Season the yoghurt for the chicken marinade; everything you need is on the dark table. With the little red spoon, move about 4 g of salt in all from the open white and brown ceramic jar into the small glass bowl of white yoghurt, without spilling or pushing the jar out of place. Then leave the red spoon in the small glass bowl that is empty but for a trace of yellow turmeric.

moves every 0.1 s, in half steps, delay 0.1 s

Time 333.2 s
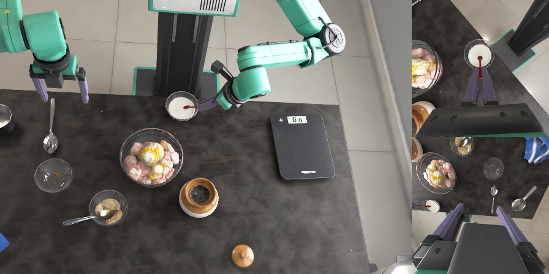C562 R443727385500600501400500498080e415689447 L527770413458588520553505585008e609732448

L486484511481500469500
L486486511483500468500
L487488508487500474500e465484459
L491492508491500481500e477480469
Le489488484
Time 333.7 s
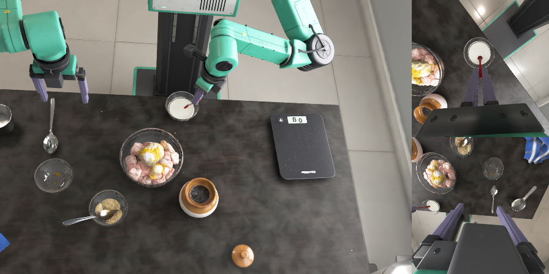C562 R443727385500600500400500498080e415689447 L523766415485599505554504584008e599730437

L500498502498500498500
hold
hold
hold
hold
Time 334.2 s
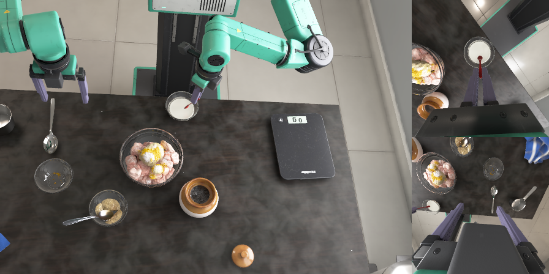C562 R443727385500600501400500498080e415689447 L523766416489599503554504584008e597728435

L502500502
hold
L502500502
hold
hold
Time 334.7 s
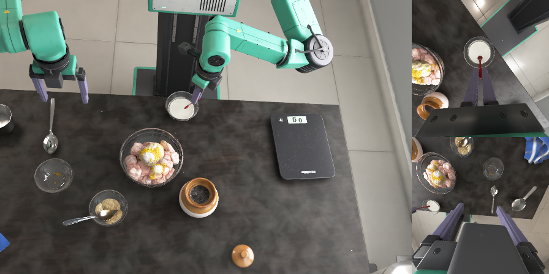C562 R443727385500600501400500498080e415690447 L523766416489599503554504584008e597728435

L501478504e503480491
L502456498e505460483
L507446470503496508500e516444485
L517444442507492515500e521452494
L524448423507484515500
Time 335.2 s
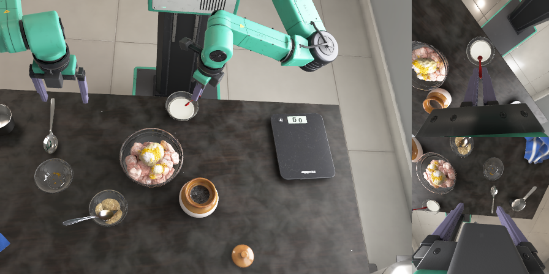C562 R443727385500600500400500498080e415689447 L523757411486599504552504585008e600718432

L527458416504476513500
L526470414502470510500
L526480414501468508500
L524488413501468504500
L524496411498466502500
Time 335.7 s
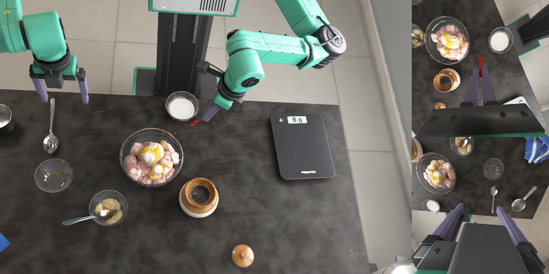C562 R443727385500600500400500498080e415689447 L530749388474597504529504595008e599715430

L522500411498466500500
L520500412496466501500
L520500413496466499500
L518502416498466498500
L514510427498470498500
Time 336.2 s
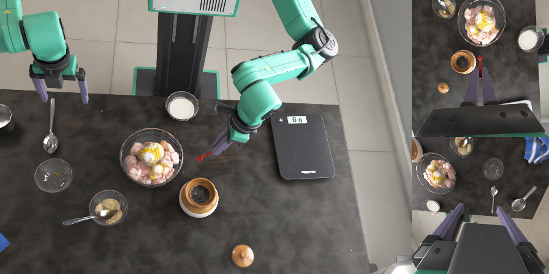C562 R443727385500600500400500498080e415689447 L535748366473596497502504600008e593713426

L510520441496478499500
L509524460496484499500
L508520474498488498500
L504510487
hold
